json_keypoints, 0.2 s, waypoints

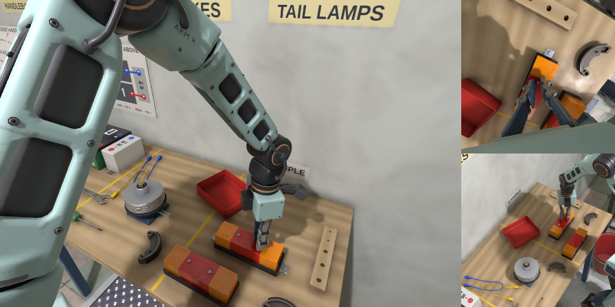R 483 29 77, 0 0 -100, -59 -81 0, 15. Camera 135 -193 608, 61 57 -55, 68 -73 -1
{"arm": {"points": [482.8, 29.1, 196.6, 492.8, 43.2, 76.6, 472.3, 15.1, 76.6]}}

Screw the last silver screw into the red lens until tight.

{"arm": {"points": [482.7, 29.4, 194.6, 493.1, 43.6, 74.6, 472.6, 15.3, 74.6]}}
